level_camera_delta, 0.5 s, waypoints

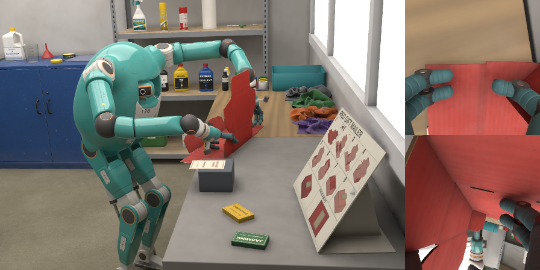R 65 625 1853, 57 53 62, -82 31 49, 72, tips 0 -44 146, 12 44 147, -12 45 147. L 214 644 2130, 14 98 -16, -45 -8 -89, 46, tips 0 32 130, 12 -31 131, -12 -31 131. Base. Camera 1463, -1 30 95, 100 4 0

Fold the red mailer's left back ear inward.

R501521501499501499506t500501499i500512501m500500500 L460496446484500468501t500500500i500499500m500500500 B500500500
